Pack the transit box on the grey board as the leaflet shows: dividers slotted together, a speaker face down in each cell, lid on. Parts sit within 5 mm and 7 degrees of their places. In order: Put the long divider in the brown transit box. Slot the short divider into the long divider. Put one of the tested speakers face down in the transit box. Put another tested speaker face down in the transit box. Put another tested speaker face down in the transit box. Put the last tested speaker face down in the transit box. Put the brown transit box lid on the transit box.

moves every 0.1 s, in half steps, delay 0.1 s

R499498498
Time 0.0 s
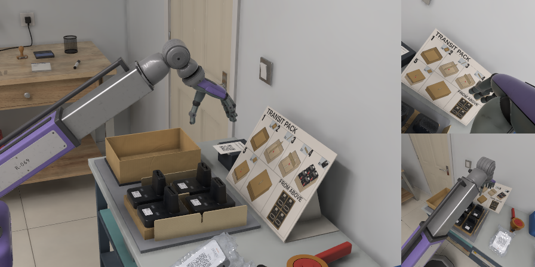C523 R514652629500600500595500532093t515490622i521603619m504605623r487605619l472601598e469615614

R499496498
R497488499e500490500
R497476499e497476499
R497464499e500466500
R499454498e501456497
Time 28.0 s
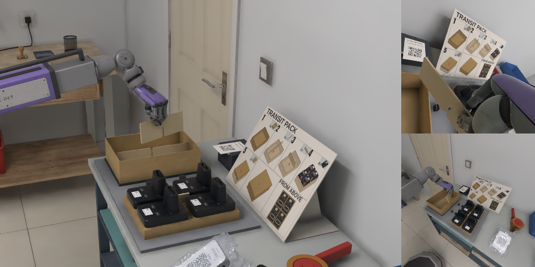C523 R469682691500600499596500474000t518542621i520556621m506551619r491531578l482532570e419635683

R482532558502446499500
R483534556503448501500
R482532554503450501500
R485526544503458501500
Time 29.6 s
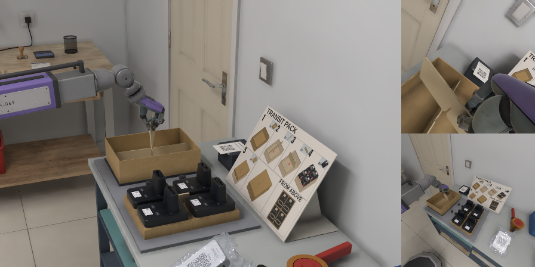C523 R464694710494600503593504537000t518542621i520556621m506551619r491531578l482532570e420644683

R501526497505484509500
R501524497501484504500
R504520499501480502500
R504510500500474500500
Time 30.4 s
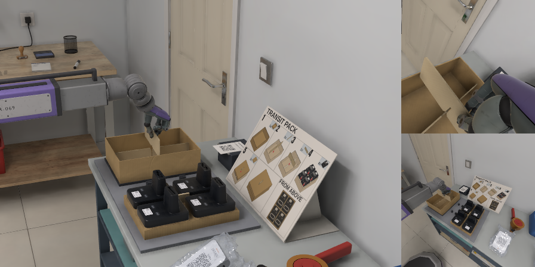C523 R466701710488599502576508565000t518542621i520556621m506551619r491531578l482532570e430649678

hold
hold
R499502498501498502500
R499508498
R499516498
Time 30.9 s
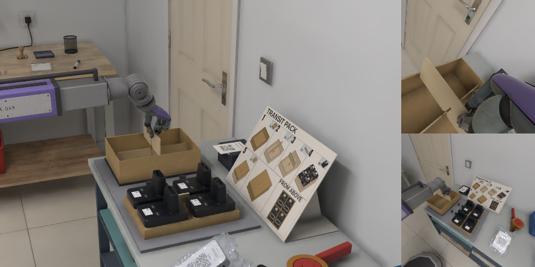C523 R466701710487599501574509566000t518542621i520556621m506551619r491531578l482532570e431649678

R497522497
R497528497
R499528498
R499528498
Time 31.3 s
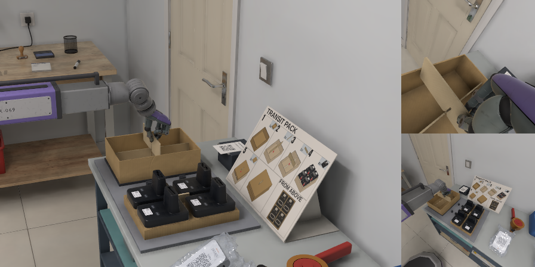C523 R466706710487599501574509567000t518542621i520556621m506551619r491531578l482532570e431653678

R499528498
R499530498
R499528498
R499528496
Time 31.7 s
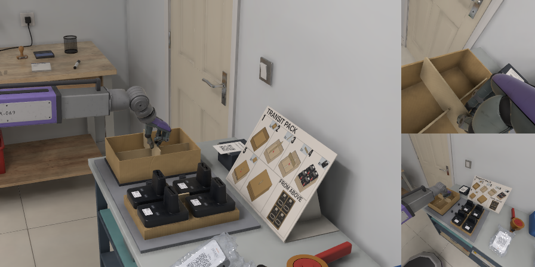C523 R466713710487599501574509567000t519542621i520556621m506551619r491531578l482532570e431660678

R499526496
R497522499
R497518499
R499512498
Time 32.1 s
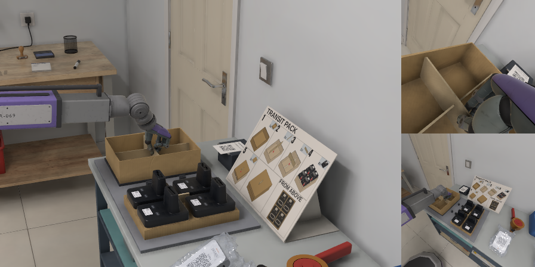C523 R466718710487599501574509567000t519542621i520556621m506551619r491531578l482532570e431664678

R499506498
hold
hold
Rt501513495i500493498m499498499
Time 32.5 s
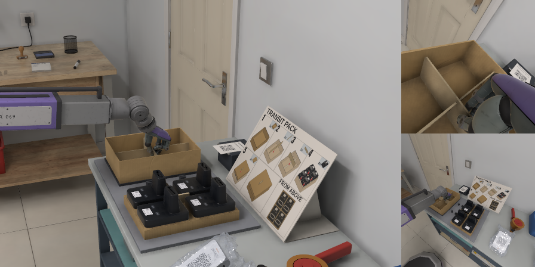C523 R466720710487599501574509567000t519542621i520556621m506551619r491531578l482532570e431665678

Rt501500500i500501500m500500501
Rt500499500m500501500
hold
R499500498t499500499i500501500m500501499
Rt500499500m500501500
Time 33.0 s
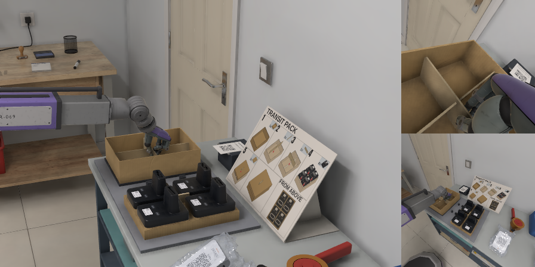C523 R466720710487599501574509567000t519540622i520558621m506552619r491531578l482532570e431665678

Rt499495499i500506500m501506500
Rt498487500i501513501m501511502
Rt497485500i502516502m500515503
Rt497488500i502514501m500513502
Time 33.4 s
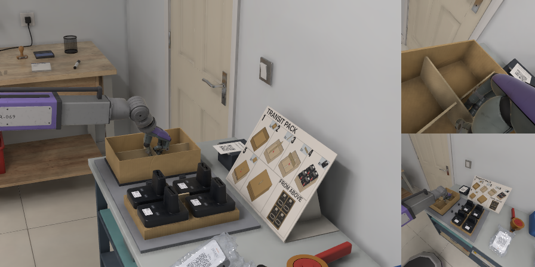C523 R466720710487599501574509567023t517529622i521570622m507564621r491531578l482532570e431665678

Rt498493500i502508500m500509501
Ri502503500
Ri501499500
hold
